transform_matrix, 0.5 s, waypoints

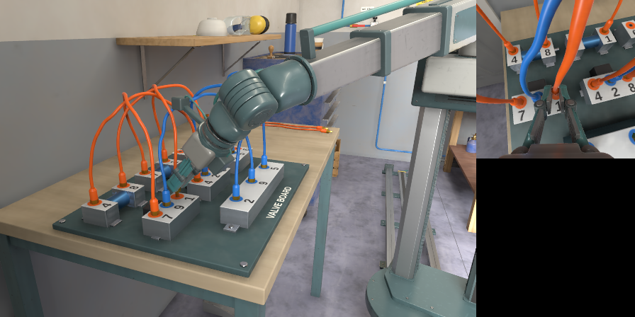R 751 -419 83, 4 -66 -75, -100 -6 0, 12. Base. Camera 1192 42 355, -76 -55 -34, -59 81 0
matrix: 0.043 -0.998 0.037 0.751 -0.745 -0.056 -0.665 -0.419 0.666 0.001 -0.746 0.083; gripper: 0.012
base: 0.000 0.000 0.000

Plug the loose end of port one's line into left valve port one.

matrix: 0.042 -0.998 0.037 0.751 -0.746 -0.056 -0.663 -0.420 0.664 0.001 -0.747 0.067; gripper: 0.000
base: -0.001 -0.001 0.001
